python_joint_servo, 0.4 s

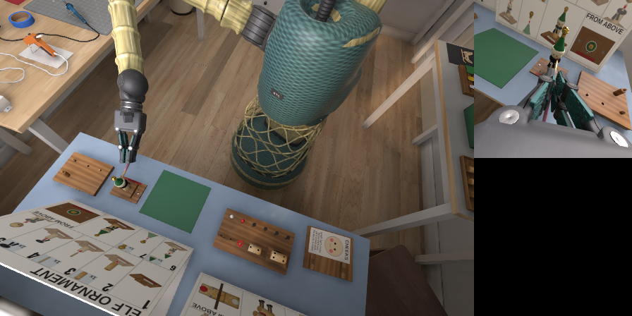R joints 125 59 49 121 56 22 51, 775 -177 69, 68 51 -53, 60 -80 0, 5. Torso joints 408. Base. Camera 825 258 734, -39 -24 -89, -66 75 8
arm.servo_j([2.187, 1.021, 0.861, 2.120, 0.986, 0.393, 0.898])
arm.gripper.move(0.005)
torso.move(0.408)
base.move(0.000, 0.000, 0.000)

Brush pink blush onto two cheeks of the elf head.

arm.servo_j([2.185, 1.019, 0.859, 2.115, 0.988, 0.387, 0.895])
arm.gripper.move(0.000)
